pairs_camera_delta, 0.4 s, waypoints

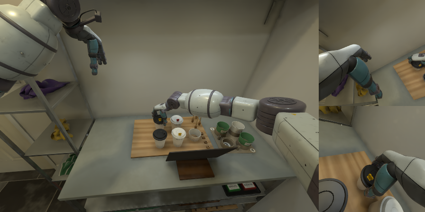R 5 103 930, -1 82 58, -65 -44 62, 84, tips 21 6 153, 33 112 155, 9 109 154. L -277 -185 577, 0 81 58, 12 58 -81, 119, tips 22 14 152, 30 -130 154, 6 -130 154. Base. Camera 748, 0 -81 -58

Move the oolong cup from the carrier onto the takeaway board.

R: position x=+0 y=+4 z=+3 rotation rx=+0.1 ry=+0.0 rz=+0.0 grip=-14 thumb thumb_x=+0 thumb_y=+8 thumb_z=+0 index index_x=-1 index_y=-5 index_z=+0 middle middle_x=+0 middle_y=-4 middle_z=-1 | L: position x=+0 y=-1 z=-1 rotation rx=+0.1 ry=+0.1 rz=-0.2 | base forward=+0 left=+0 turn_left=+0.0
